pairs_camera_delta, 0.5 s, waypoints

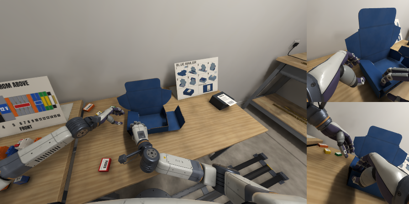R -121 170 599, -41 20 89, -10 -98 17, 25, tips 15 26 124, 22 65 124, 4 67 125, -12 68 122, -27 70 109. L -195 98 624, 63 41 66, 1 84 -54, 50, tips 15 -16 124, 21 -80 125, 4 -81 125, -13 -79 122, -28 -80 109. Base. Head 0 45. Camera 615, 0 -71 -71

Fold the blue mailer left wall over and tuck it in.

R: position x=+0 y=+2 z=+2 rotation rx=-0.5 ry=+0.2 rz=-0.3 grip=-1 thumb thumb_x=+0 thumb_y=+0 thumb_z=+0 index index_x=+0 index_y=-1 index_z=+0 middle middle_x=+0 middle_y=+0 middle_z=+0 little little_x=+0 little_y=+0 little_z=+0 | L: position x=+9 y=+9 z=-8 rotation rx=+14.7 ry=+7.6 rz=+28.7 grip=-17 thumb thumb_x=+1 thumb_y=-9 thumb_z=-2 index index_x=+0 index_y=+7 index_z=+0 middle middle_x=+0 middle_y=+6 middle_z=+0 ring ring_x=+0 ring_y=+3 ring_z=+0 little little_x=+1 little_y=+2 little_z=+0 | base forward=+0 left=+0 turn_left=+0.0
